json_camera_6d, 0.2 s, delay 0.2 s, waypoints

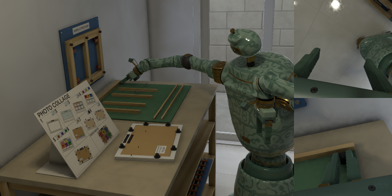R -161 -110 2535, -75 49 45, 29 -36 89, 13. L 443 142 1450, 5 94 34, -4 -34 94, 86. Base. Camera 791, -6 -94 -35
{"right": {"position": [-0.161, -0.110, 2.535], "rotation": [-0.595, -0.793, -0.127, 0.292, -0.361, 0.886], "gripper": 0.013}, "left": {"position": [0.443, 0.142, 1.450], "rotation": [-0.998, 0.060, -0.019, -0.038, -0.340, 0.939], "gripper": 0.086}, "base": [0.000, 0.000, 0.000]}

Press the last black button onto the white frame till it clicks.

{"right": {"position": [-0.163, -0.131, 2.518], "rotation": [-0.596, -0.793, -0.124, 0.292, -0.359, 0.886], "gripper": 0.000}, "left": {"position": [0.442, 0.142, 1.450], "rotation": [-0.998, 0.060, -0.019, -0.038, -0.340, 0.940], "gripper": 0.086}, "base": [0.000, 0.000, 0.000]}
